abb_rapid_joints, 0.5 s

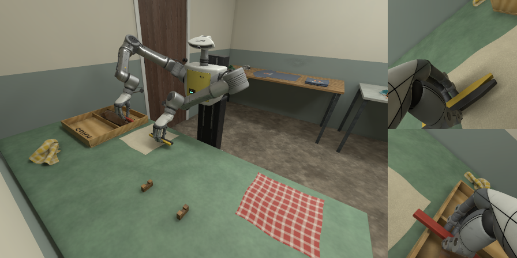R joints 117 60 -123 102 -102 38 -110, 650 -191 909, 0 0 -100, 100 7 0, 9, tips 16 35 135, 25 61 135, 7 60 135, -11 59 131. L joints 97 55 -108 124 46 -63 107, 628 116 865, -1 0 -100, -100 -1 1, 24, tips 16 -34 133, 25 -73 135, 6 -74 135, -12 -73 132. Torso joints 603. Base. Camera 1195 767 1410, -70 -52 -50, -61 79 3
T_ROB_R: MoveAbsJ [116.6,60.0,-123.0,101.9,-102.1,37.9,-110.2], vmax, fine, tool0;
T_ROB_R: g_MoveTo 9.2;
T_ROB_R: Set_thumb [15.9,35.1,135.3];
T_ROB_R: Set_index [25.0,61.1,135.1];
T_ROB_R: Set_middle [6.7,59.9,135.1];
T_ROB_R: Set_ring [-11.1,58.7,131.1];
T_ROB_L: MoveAbsJ [97.2,55.5,-107.8,124.4,46.4,-63.1,107.2], vmax, fine, tool0;
T_ROB_L: g_MoveTo 23.6;
T_ROB_L: Set_thumb [15.9,-34.1,133.3];
T_ROB_L: Set_index [24.7,-73.4,135.4];
T_ROB_L: Set_middle [6.4,-74.2,135.5];
T_ROB_L: Set_ring [-11.9,-72.8,132.2];
Set_torso [603.3];
Set_base [0.0,0.0,0.0];

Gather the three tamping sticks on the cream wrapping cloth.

T_ROB_R: MoveAbsJ [117.5,60.7,-124.3,104.6,-104.2,37.7,-107.3], vmax, fine, tool0;
T_ROB_R: g_MoveTo 0.0;
T_ROB_R: Set_thumb [11.9,53.3,129.2];
T_ROB_R: Set_index [23.5,53.3,132.4];
T_ROB_R: Set_middle [5.8,52.5,131.7];
T_ROB_R: Set_ring [-11.1,57.1,130.5];
T_ROB_L: MoveAbsJ [97.7,47.5,-105.9,124.5,47.4,-68.3,113.0], vmax, fine, tool0;
T_ROB_L: g_MoveTo 8.9;
T_ROB_L: Set_thumb [16.9,-48.1,129.5];
T_ROB_L: Set_index [23.0,-64.0,133.5];
T_ROB_L: Set_middle [6.3,-72.9,135.3];
T_ROB_L: Set_ring [-11.7,-70.6,132.0];
Set_base [-0.1,0.2,0.0];
